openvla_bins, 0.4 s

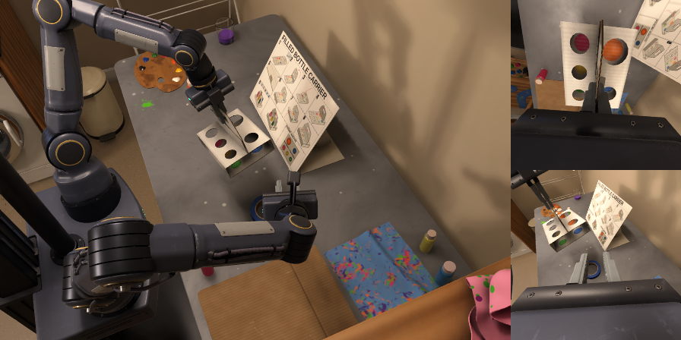R 72 36 1034, 0 -41 91, 100 -6 -3, 24. L -86 -141 1213, 30 64 71, 82 -56 15, 1. Base. Camera 1250, -8 -60 -80

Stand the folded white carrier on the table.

152 165 141 91 150 203 56 125 127 205 132 96 116 1 128 128 128
